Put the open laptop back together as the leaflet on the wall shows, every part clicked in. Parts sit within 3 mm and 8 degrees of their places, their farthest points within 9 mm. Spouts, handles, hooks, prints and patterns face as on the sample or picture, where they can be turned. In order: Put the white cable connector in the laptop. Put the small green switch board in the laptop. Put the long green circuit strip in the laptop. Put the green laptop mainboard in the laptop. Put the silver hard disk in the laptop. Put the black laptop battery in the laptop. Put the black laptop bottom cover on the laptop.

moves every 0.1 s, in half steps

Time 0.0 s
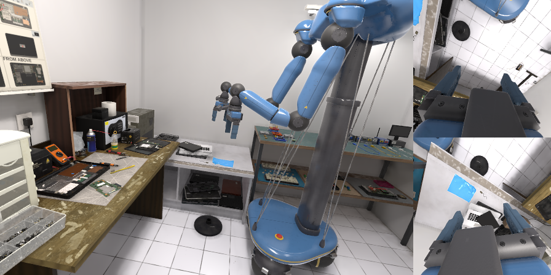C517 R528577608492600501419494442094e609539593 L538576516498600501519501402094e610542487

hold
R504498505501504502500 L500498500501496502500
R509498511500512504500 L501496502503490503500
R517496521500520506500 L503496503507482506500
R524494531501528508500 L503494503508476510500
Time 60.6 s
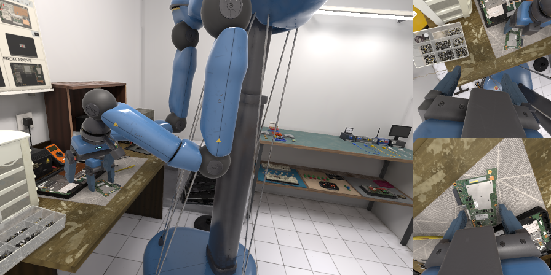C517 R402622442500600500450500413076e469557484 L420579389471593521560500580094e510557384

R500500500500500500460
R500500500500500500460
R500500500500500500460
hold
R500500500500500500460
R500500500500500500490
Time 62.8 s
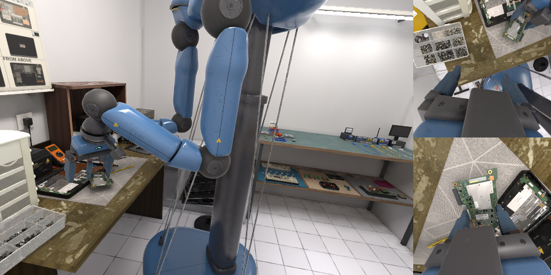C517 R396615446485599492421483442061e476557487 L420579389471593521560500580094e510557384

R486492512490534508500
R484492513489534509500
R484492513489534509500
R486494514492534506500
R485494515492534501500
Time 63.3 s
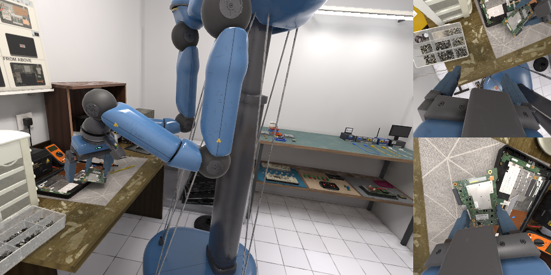C517 R392613450475596489408473472061e479557489 L420579389471593521560500580094e510557384

R485494515491534499500
R485494515491534499500
R485494515493536499500
R486494514493536499500
R486496514492534497500
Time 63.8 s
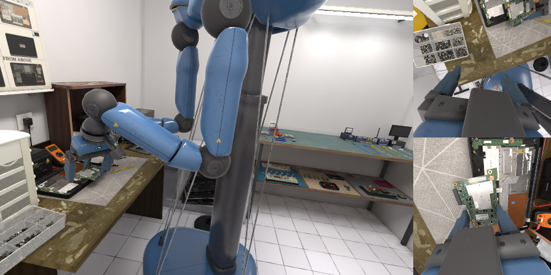C517 R387612454473596491404474506061e478557488 L420579389471593521560500580094e510557384

R485496515490534498500
R485496515490534498500
R487496516493534499500
R487496516493536499500
R486498514492536497500
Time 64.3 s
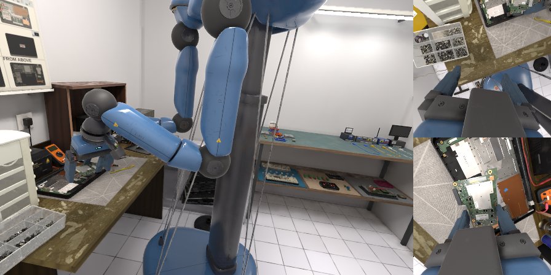C517 R383611459472596492411478540061e476557487 L420579389471593521560500580094e510557384

R485498515490534498500
R486498514491534499500
R486498514493534499500
R485496517492534497500
R485496517490536498500
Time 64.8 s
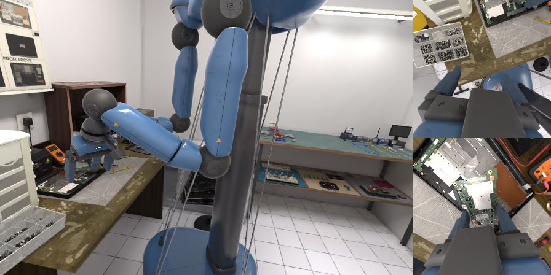C517 R379611463472596493429484568061e474557486 L420579389471593521560500580094e510557384

R486498514492536497500
R488500514492534497500
R489500515493534494500
R487500516494534492500
R487500516495534489500
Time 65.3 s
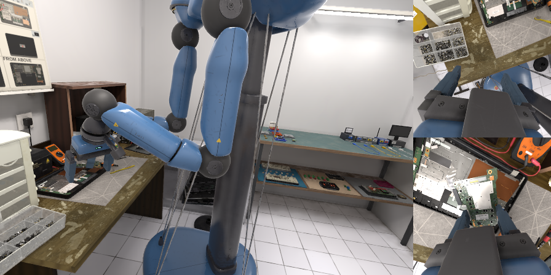C517 R376611467475597495452492587061e469557485 L420579389471593521560500580094e510557384

R491502515495534489500
R491500515497532488500
R491502515496532486500
R491502515498532486500
R491502515498532486500
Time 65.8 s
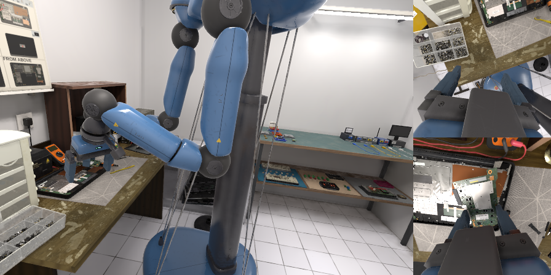C517 R373612471488599499484499599061e461556484 L420579389471593521560500580094e510557384

R490502513498532486500
R490502513500532485500
R492502512501530487500
R495502509501522491500
R496502506500514494500
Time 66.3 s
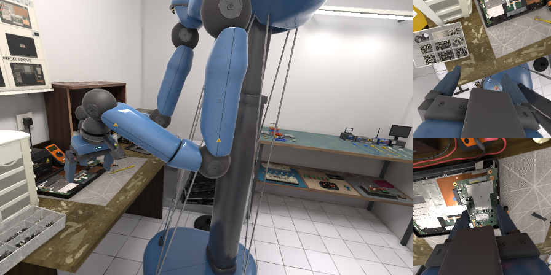C517 R371613474499600500510500600061e451554483 L420579389471593521560500580094e510557384

hold
R501498502
R503498501500500500500
hold
hold
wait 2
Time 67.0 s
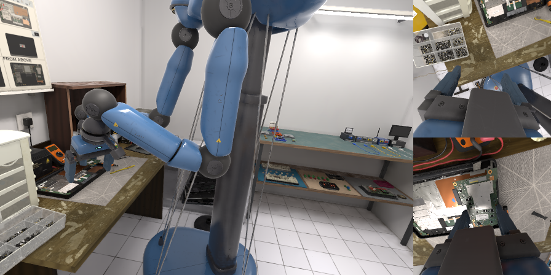C517 R371613475500600500512500599061e450554483 L420579389471593521560500580094e510557384

R496516500
R492532501500502500500
R494534500
R496528500
R500524500
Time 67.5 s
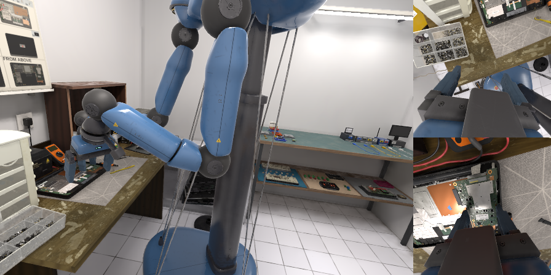C517 R369620474500600500512500599061e449554483 L420579389471593521560500580094e510557384

R500526500
R504534500
R505544502500500500500
R507546501
hold
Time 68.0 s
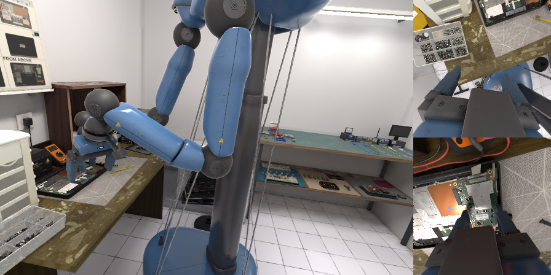C517 R369620474499600500512500599061e448553483 L421579389471593521560501580094e510557384

hold
hold
R504534500
R504522500500500500500
R502510499
R501502497500500500510
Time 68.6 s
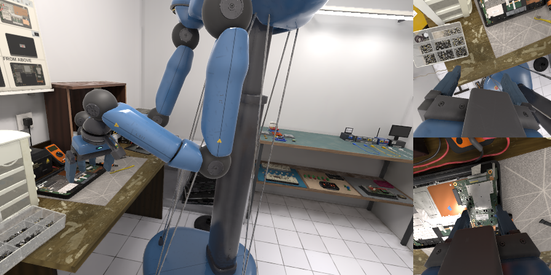C517 R369620474499600500512500599061e449554483 L420579389471593521560500580094e510557384

R499500498500500500505
hold
hold
hold
hold
hold
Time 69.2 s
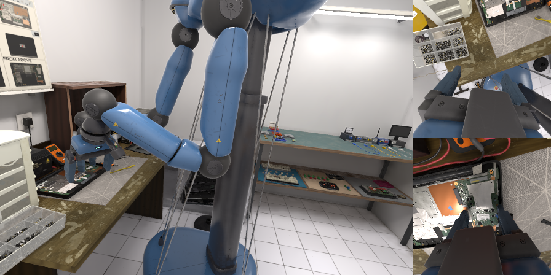C517 R369620474499600500512500599066e449554483 L420579389471593521560500580094e510557384

hold
R502480504501500502500
R505462511500500504508
R515458537500500515500
R527464565500500526500
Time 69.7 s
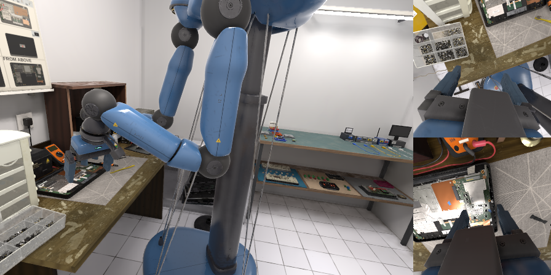C517 R371613480491600500512501599066e454555485 L420579389471593521560500580094e510557384

R534468583503500529500
R538472591506500526500
R538480592508500518500
R541484593507500512500
R543486593509502505500
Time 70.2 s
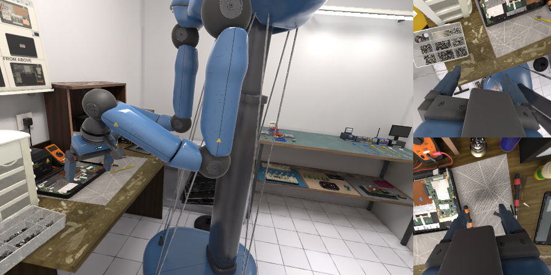C517 R382607505473596505512499599074e475557486 L420579389471593521560500580094e510557384

R545490594511502500500
R546494596510500498500
R546496596509500496500
R546498596510502494500
R546500596508502494500
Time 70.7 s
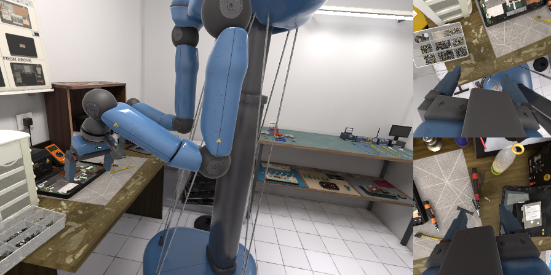C517 R394605530475596513513490599074e478557484 L420579389471593521560500580094e510557384

R545504594507502497500
R545508594
R545512592498500501500
R542514591493498503500
R540516585490498508500
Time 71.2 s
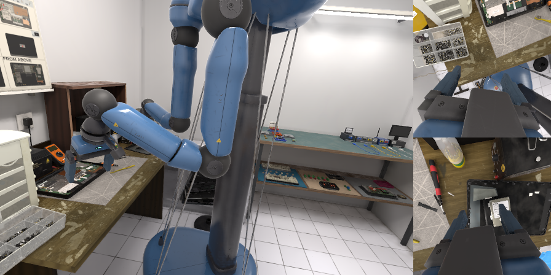C517 R406608555473596511512492599074e473557486 L420579389471593521560500580094e510557384

R536518576488498512500
R526514556489498511500
R517508536492498508500
R510504518497500503500
hold
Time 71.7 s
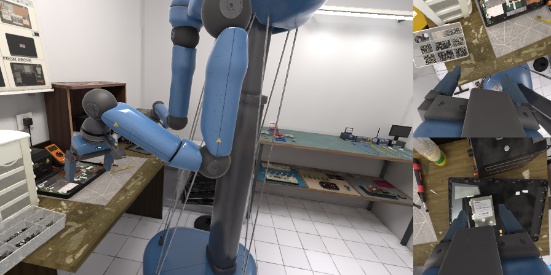C517 R412610567466594504511500599074e469557494 L420579389471593521560500580094e510557384

hold
hold
hold
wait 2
R494514500
R487528501
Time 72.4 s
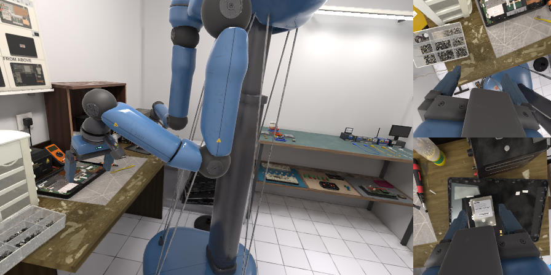C517 R411612567466594504512500599074e469557494 L420579389471593521560500580094e510557384

R486534502
R487534501
R492526501
R496516502
R500508500
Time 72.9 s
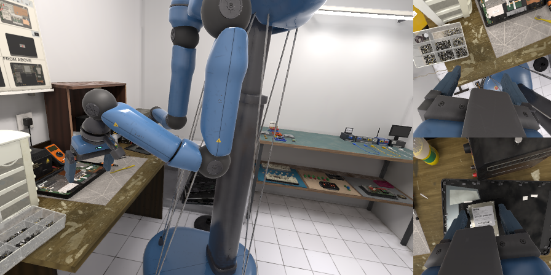C517 R408619567466594504512500599074e468556496 L420579389471593521560500580094e510557384

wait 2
R500500500500500500460
R500500500500500500460
R500498500500500500460
hold
R500500500
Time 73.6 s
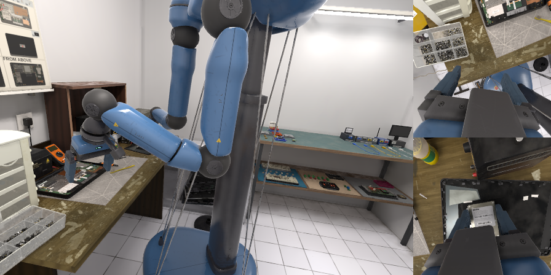C517 R408620567466594504512500599060e468556496 L420579389471593521560500580094e510557384

R500500500500500500460
R500500500500500500490
R500500500500500500490
R500500500500500500490
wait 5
R497480493502498499500
R492462482505494496500
R483462459510486492500
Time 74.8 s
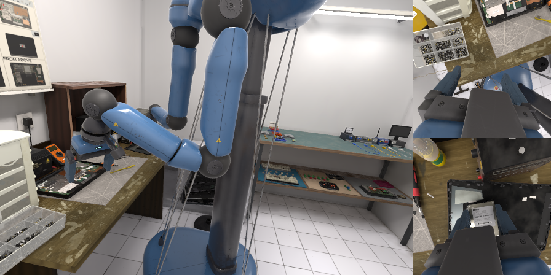C517 R407615564468595506508497600060e469557494 L420579389471593521560500580094e510557384

R474470437514478488500
R467474425517472489500
R463478420518470490500
R460482415516468491500
R460484413514468492500
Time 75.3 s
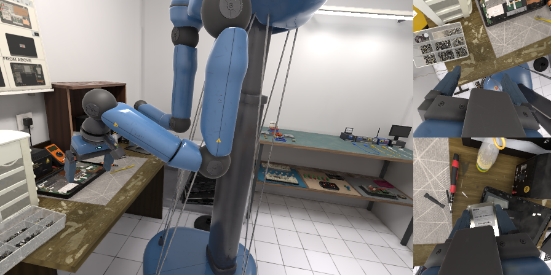C517 R397609542476596513480482596060e474557486 L420579389471593521560500580094e510557384

R458484409509466496500
R455486408506464500500
R455488406503464501500
R454490404500464500500
R454492404500462500500
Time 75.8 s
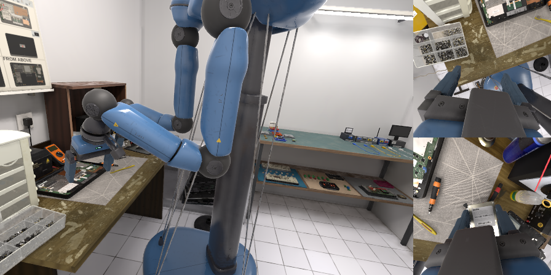C517 R385605517473596510449477583060e477557485 L420579389471593521560500580094e510557384

R454496404500462500500
R456498404501464502500
R456498404501464502500
R454500404498462501500
R454504404497462499500
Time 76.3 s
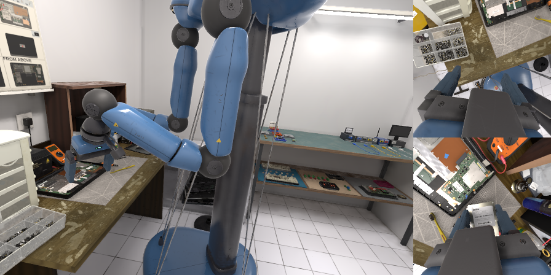C517 R373605490471596501424476560060e471557486 L420579389471593521560500580094e510557384

R456506405495464498500
R459506407492464497500
R462508414489466494500
R466508419487468490500
R470510423485470489500
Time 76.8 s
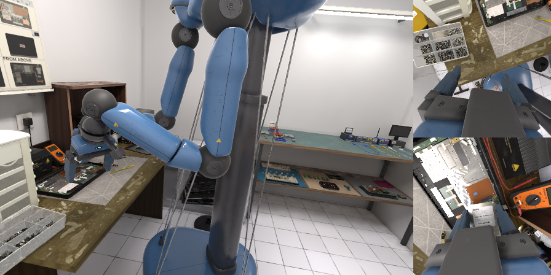C517 R363608466479596484407485534060e457555484 L420579389471593521560500580094e510557384

R472512427482470488500
R474512433481472486500
R477512440482476488500
R483510455485482491500
R490504470491488495500
